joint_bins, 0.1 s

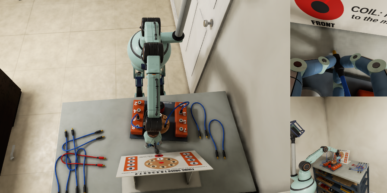R joints 5 53 57 0 58 107, 660 -57 30, 8 -1 -100, -37 -93 -2, 9, tips 0 -13 143, 10 6 142, -11 6 143. Torso joints 272. Base. Camera 1010 -122 1213, -49 4 -87, 8 100 0

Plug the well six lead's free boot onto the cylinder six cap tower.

128 128 128 128 128 128 17 128 128 128 128 128 128 128 128 128 128 128 128 128
